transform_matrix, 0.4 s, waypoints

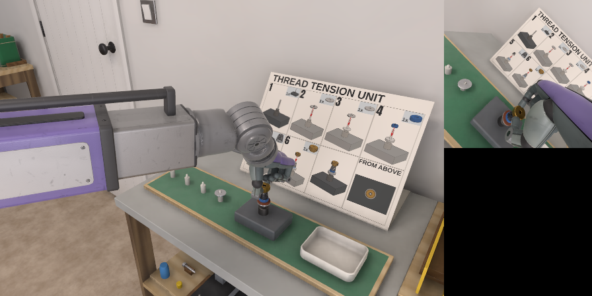R 693 -139 100, -1 -1 -100, 96 27 -2, 4, tips 19 30 104, 18 64 105, 7 33 70, -8 29 64, -17 31 57. Base. Camera 239 -523 531, 58 66 -48, 74 -67 -3
matrix: -0.271 0.962 -0.013 0.693 0.962 0.271 -0.013 -0.139 -0.009 -0.016 -1.000 0.100; gripper: 0.004; thumb: 0.019 0.030 0.104; index: 0.018 0.064 0.105; middle: 0.007 0.033 0.070; ring: -0.008 0.029 0.064; little: -0.017 0.031 0.057
base: 0.000 0.000 0.000

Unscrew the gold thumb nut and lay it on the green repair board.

matrix: -0.967 0.254 0.005 0.696 0.254 0.967 0.001 -0.137 -0.004 0.002 -1.000 0.101; gripper: 0.000; thumb: 0.018 0.043 0.098; index: 0.021 0.049 0.096
